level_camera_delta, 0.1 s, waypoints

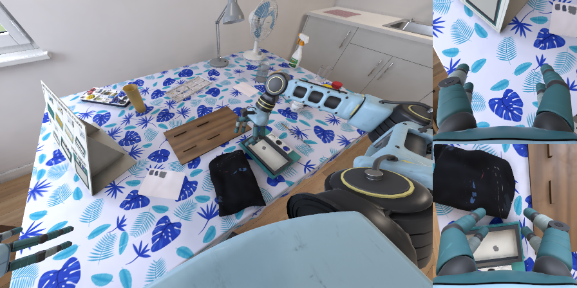R 118 444 384, -34 93 -18, -46 0 89, 60, tips 19 -38 131, 19 38 131, -19 37 131, -19 -38 131. L -455 444 35, -1 86 50, 100 0 2, 112, tips 19 66 131, 19 -66 131, -19 -66 131, -19 66 131. Base. Head -26 52. Camera 566, 0 79 61, 100 0 0

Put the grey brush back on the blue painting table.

R444499484497534509501t500500500i500500500m500500500r500500500 L500500500501500499500 B500500499 E499500
